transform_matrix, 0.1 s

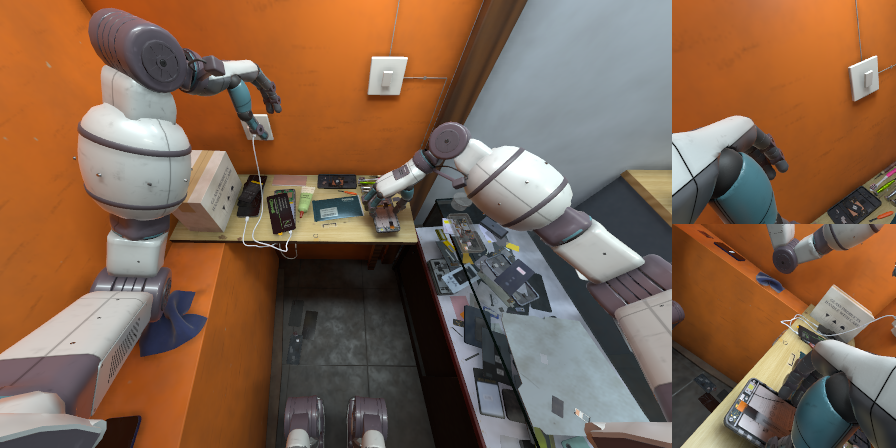R 631 -149 817, 0 1 -100, -12 99 1, 52, tips 21 25 153, 30 95 154, 6 98 155. L 720 171 1059, 14 -30 -94, -96 19 -20, 66, tips 21 -15 153, 30 -101 155, 6 -101 154. Camera 211 1 1369, 55 1 -83, 1 -100 0
right matrix: -0.992 -0.125 0.001 0.631 -0.125 0.992 0.014 -0.149 -0.003 0.014 -1.000 0.817; gripper: 0.052; thumb: 0.021 0.025 0.153; index: 0.030 0.095 0.154; middle: 0.006 0.098 0.155
left matrix: -0.235 -0.962 0.139 0.720 -0.936 0.185 -0.299 0.171 0.262 -0.200 -0.944 1.059; gripper: 0.066; thumb: 0.021 -0.015 0.153; index: 0.030 -0.101 0.155; middle: 0.006 -0.101 0.154

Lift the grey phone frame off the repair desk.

right matrix: -0.992 -0.125 0.007 0.632 -0.124 0.992 0.013 -0.149 -0.009 0.012 -1.000 0.846; gripper: 0.037; thumb: 0.024 0.048 0.148; index: 0.030 0.084 0.153; middle: 0.006 0.086 0.152
left matrix: -0.238 -0.961 0.143 0.719 -0.936 0.187 -0.300 0.170 0.261 -0.205 -0.943 1.088; gripper: 0.065; thumb: 0.022 -0.015 0.153
